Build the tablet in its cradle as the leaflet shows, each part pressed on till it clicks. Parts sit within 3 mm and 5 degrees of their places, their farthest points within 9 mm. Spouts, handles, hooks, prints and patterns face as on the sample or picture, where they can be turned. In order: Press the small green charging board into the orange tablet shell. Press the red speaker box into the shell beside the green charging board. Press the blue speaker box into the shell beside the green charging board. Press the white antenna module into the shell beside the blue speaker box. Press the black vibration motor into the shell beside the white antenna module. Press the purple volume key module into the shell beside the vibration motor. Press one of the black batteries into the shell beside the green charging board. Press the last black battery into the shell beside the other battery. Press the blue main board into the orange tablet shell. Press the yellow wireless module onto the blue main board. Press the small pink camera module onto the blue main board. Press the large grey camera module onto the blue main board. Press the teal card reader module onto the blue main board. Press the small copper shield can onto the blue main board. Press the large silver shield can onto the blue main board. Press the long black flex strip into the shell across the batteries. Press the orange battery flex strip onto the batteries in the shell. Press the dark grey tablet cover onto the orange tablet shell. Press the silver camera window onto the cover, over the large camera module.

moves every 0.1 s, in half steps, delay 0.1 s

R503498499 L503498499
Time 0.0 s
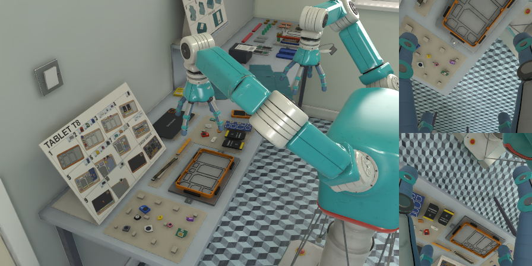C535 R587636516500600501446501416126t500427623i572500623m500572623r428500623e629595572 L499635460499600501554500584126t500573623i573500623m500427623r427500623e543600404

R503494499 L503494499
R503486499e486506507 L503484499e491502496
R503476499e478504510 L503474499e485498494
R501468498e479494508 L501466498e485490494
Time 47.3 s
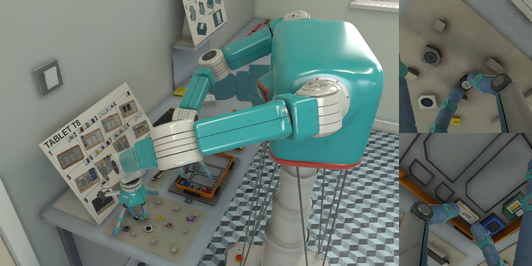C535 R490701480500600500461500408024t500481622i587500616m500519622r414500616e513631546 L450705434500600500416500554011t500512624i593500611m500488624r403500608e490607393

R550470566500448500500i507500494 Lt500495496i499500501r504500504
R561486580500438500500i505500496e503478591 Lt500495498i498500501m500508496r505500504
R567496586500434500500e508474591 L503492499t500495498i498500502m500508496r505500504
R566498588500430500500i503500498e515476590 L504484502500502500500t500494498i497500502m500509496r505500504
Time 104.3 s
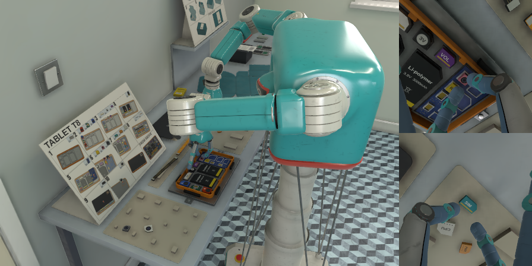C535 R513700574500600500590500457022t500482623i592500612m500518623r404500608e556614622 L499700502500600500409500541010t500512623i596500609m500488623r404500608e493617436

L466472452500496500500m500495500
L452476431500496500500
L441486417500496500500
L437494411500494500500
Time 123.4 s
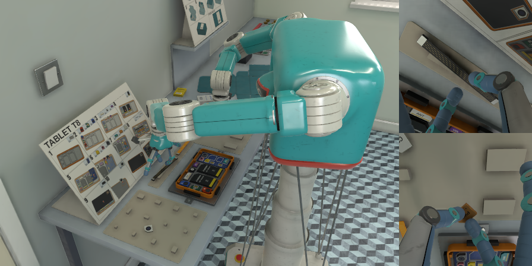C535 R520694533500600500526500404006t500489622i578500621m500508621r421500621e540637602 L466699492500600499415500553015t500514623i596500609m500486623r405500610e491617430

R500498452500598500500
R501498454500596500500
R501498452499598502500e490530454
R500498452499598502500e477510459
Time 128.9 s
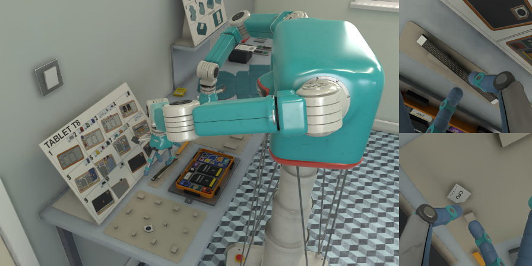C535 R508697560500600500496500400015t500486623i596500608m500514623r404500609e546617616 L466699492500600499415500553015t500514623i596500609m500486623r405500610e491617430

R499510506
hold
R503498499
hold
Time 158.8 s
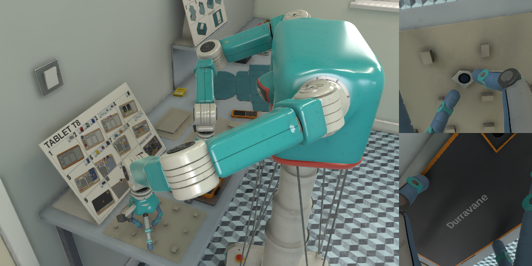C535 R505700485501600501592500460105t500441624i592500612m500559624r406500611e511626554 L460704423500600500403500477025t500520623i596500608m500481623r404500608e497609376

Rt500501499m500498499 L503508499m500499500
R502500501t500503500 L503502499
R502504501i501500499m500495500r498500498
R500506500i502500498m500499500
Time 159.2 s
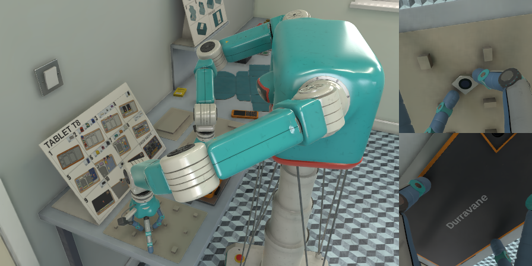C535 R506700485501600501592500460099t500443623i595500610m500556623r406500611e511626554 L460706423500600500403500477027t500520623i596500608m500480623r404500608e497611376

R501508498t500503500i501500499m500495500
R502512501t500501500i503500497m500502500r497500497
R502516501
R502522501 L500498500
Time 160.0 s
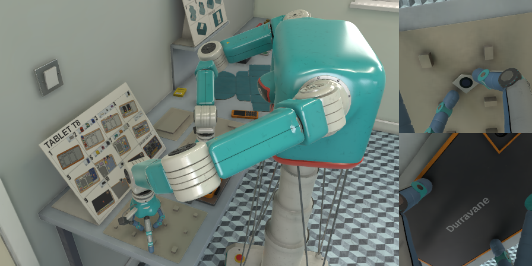C535 R505702485500600500592500460097t500444623i594500610m500555622r407500611e512627553 L460705423500600500403500477027t500520623i596500608m500480623r404500608e497611376

R503496499m500503502
R503494499
R503494499
Rm500499500
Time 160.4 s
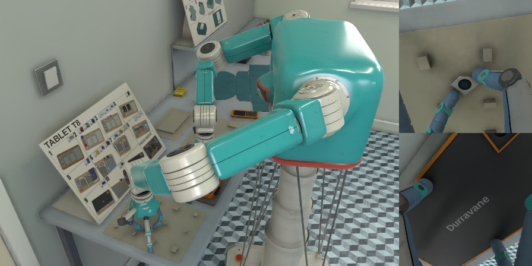C535 R505701485501600500592499460099t500445623i594500610m500558624r407500611e512627554 L460706423500600500403500477027t500520623i596500608m500480623r404500608e497611376

Rm500498499
Rt500493500m500504499 Lt500496500m500504500
Rt500490500m500509500 L502500501t500491500m500509500
R502496501m500509500 L502502501t500497499i500500501m500506498r501500501
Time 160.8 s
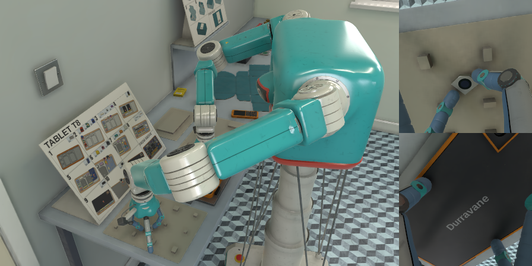C535 R505701485501600500592499460104t500441624i594500610m500559623r407500611e511627554 L460706423500600500403500477023t500518623i596500608m500481623r404500608e497611376

R503486508 Lt500498500m500503500r500500501
R503476517 Lt500498499m500504498
R507466543 Lt500493498i497500503m500508497r503500502
R511460568 Li496500504r504500503
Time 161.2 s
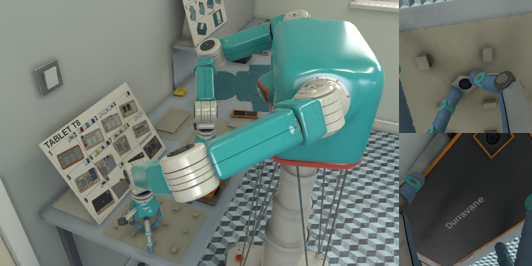C535 R506698487500600500592500460117t500435623i595500610m500566623r407500611e511626556 L460706423500600500403500477016t500515623i596500609m500485623r404500609e496611376

R513464589 Li496500504m500508496r503500503
R514470602 Lt500496497i496500503m500508496r502500501
R516474608 L503494499t500495497i495500503m500509495r502500501
R516474608 L504486500t500494497i496500503m500511495r503500502
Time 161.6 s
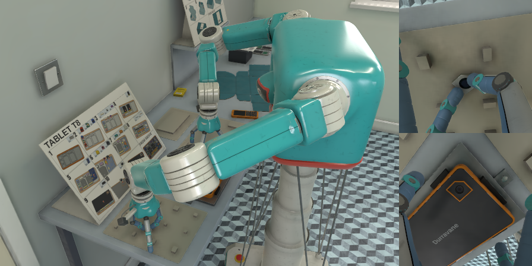C535 R509691508500600500592500460117t500435623i595500610m500566623r407500611e513620574 L460706423500600500403500477011t500512622i590500614m500487622r410500614e496611376

R516476608 L506468507500506500500t500493496i498500502m500511494r506500504
R518476608e552456595 L510452517500514500500
R518476608 L521448542500530500500i499500500r506500504
R516474608 L533458565500548500500r506500503e483474528
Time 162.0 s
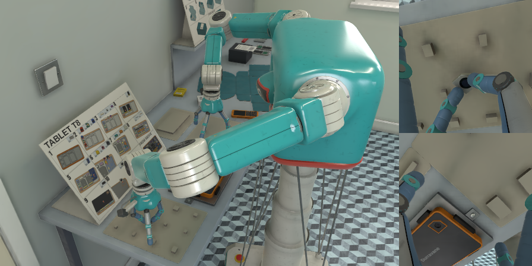C535 R512686531501600500592499460117t500435623i595500610m500566623r407500611e523612596 L461699426500600500401500485011t500513622i586500617m500488622r416500618e496608375

R516474608 L543474585502564501500i497500502e480486541
R516476608 L550486594500572500500i495500503r503500502e477496553
R515486594 L551494597500574500500r504500502e475506567
R514496578 L553496598500574500500i498500501e477508571
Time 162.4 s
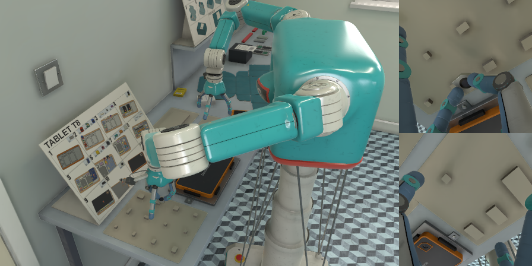C535 R515681554501600500592499460117t500435623i595500610m500566623r407500611e540601614 L470694445500600499406500533011t500513622i582500619m500488622r421500620e492604384

R507500553 L549494601502574501500i499500501r501500500e480506581
R504506526 L550498599503574499500i499500501r501500500
R502504510502500501500 L550496599503576499500i499500500r501500500
L550496599502576501500i503500498
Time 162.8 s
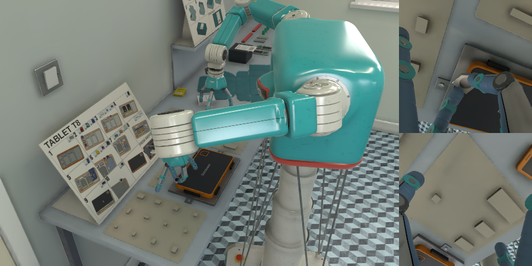C535 R517682564501600500592499460117t500435623i595500610m500566623r407500611e550598620 L481694467500600500438500579011t500513622i580500620m500488622r424500622e488606401

L550496599502574501500i502500498
L552496600500574500500i499500500
L550496599500576500500
R500498500 L549496596502574501500i496500502
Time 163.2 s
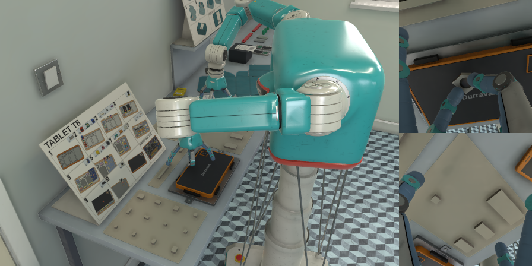C535 R517682564501600500592499460117t500435623i595500610m500566623r407500611e550598620 L492694489500600500491500600011t500513622i580500620m500488622r425500622e488608421

L545502586502566501500
L538508572502554501500i496500502
L525510548502536501500
L513508525500520500500
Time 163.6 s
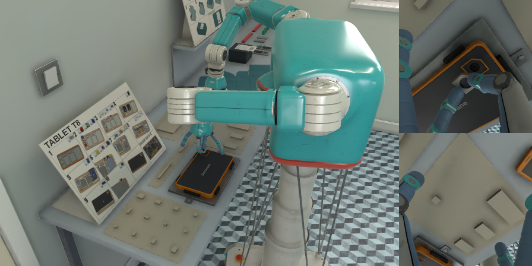C535 R517682564501600500592499460117t500435623i595500610m500566623r407500611e550598620 L501695506500600500535500594011t500513622i577500622m500488622r425500622e492611439

L506506507500508500500
hold
L503498499
hold
hold
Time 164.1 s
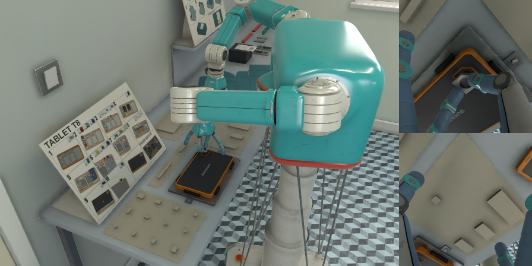C535 R517682564501600500592499460117t500435623i595500610m500566623r407500611e550598620 L502697508500600500541500591011t500513622i575500622m500488622r425500622e494612443

L502502501
L503508499
L503512499
L503512499
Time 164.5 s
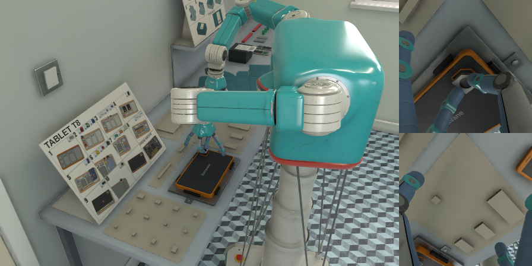C535 R517682564501600500592499460117t500435623i595500610m500566623r407500611e550598620 L502698508500600500541500591011t500513622i575500622m500488622r425500622e494613443

L500508500
L500506500
L502510501
L502516501
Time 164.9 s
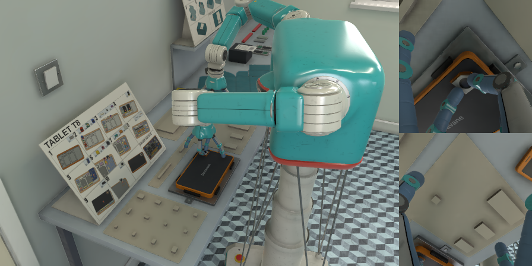C535 R517682564501600500592500460117t500435623i595500610m500566623r407500611e550598620 L502700508500600500541500591011t500512622i575500622m500487622r425500622e495615443

L502522501
L500526500
L501526498
L501524498
L501508498
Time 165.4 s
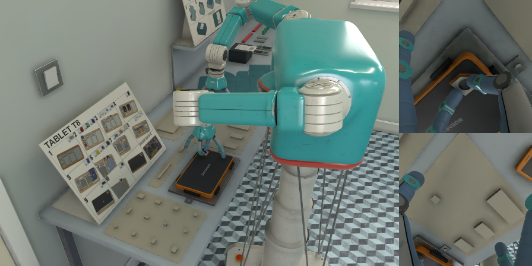C535 R517682564501600501592500460117t500435623i595500610m500566623r407500611e550598620 L502700508499600500541500591012t500511621i575500622m500486621r425500622e495615444

L502494496
L502492496
hold
hold
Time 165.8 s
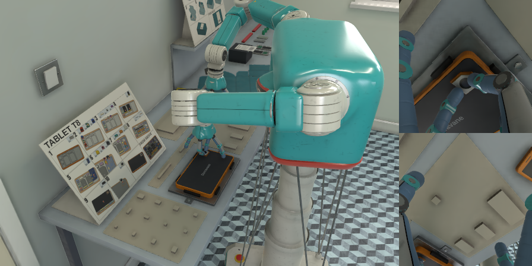C535 R516682564501600500592499460117t500435623i595500610m500566623r407500611e550598620 L502700508500600500541500591012t500513622i575500622m500488622r425500622e495615443

hold
L499496502t500493497m500510495
Lt500498498i505500497m500504497r494500498
Lt500508500i514500492m500493500r486500492
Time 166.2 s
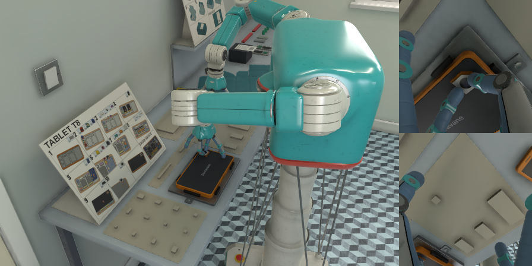C535 R517682564501600500592499460117t500435623i595500610m500566623r407500611e550598620 L502700508500600500541500591011t500513622i575500622m500488622r425500622e495615443

L503494499t500514501i514500491m500486501r485500491
L502484490t500514502i511500493m500485502
L501474472i510500493r490500492
L503460444
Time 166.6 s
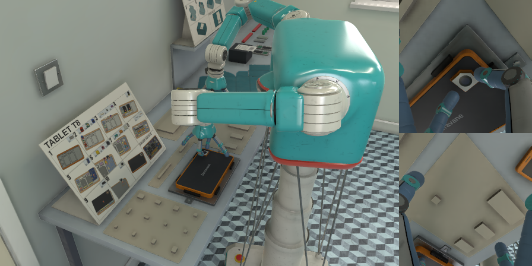C535 R517682564501600500592499460117t500435623i595500610m500566623r407500611e550598620 L502699507500600500541500591034t500524623i589500614m500477622r410500614e494614442

L505452419i505500496
L505450404
L506454398e480448412
L505454395
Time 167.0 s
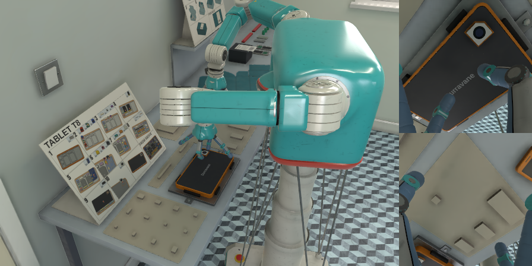C535 R517682564501600500592499460117t500435623i595500610m500566623r407500611e550598620 L503690491500600500541500591042t500528623i596500609m500472623r404500609e488605427

L505454395
L506454398
L505456399
L505464406
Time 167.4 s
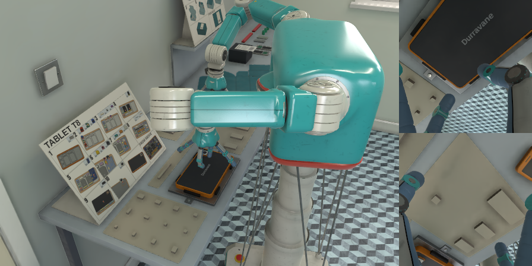C535 R517682564501600500592499460117t500435623i595500610m500566623r407500611e550598620 L504680469500600501541500591042t500528623i597500608m500472623r404500608e487594406

L505476419
L505492445
L503502469
L501504487e502494495
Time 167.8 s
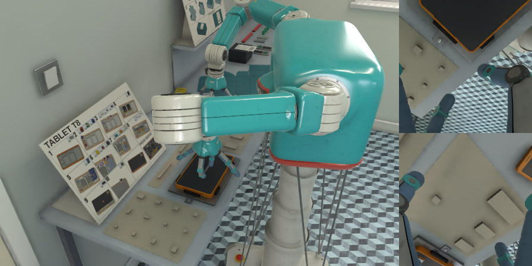C535 R517682564501600500592499460117t500435623i595500610m500566623r407500611e550598620 L504675451500600500541500591042t500528623i597500608m500472623r404500608e491589388

Le499496502
hold
hold
hold
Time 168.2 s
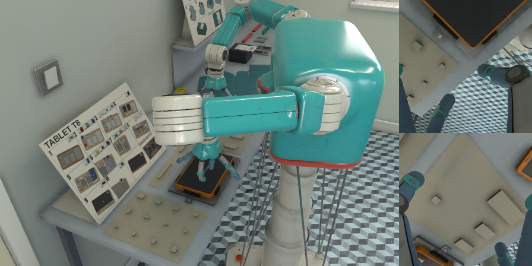C535 R517682564501600500592500460117t500435623i595500610m500566623r407500611e550598620 L504676450500600500541500591042t500528623i597500608m500472623r404500608e492588387

hold
hold
hold
hold
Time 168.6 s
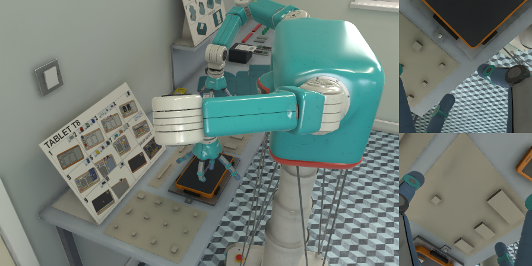C535 R517682564501600500592499460117t500435623i595500610m500566623r407500611e550598620 L504676450500600500541500591042t500528623i597500608m500472623r404500608e492588387

hold
hold
hold
hold
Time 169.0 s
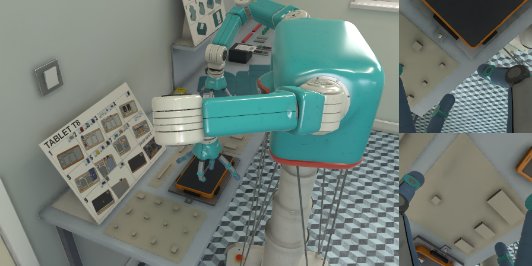C535 R517682564501600500592499460117t500435623i595500610m500566623r407500611e550598620 L504676450500600500541500591042t500528623i597500608m500472623r404500608e492588387

done
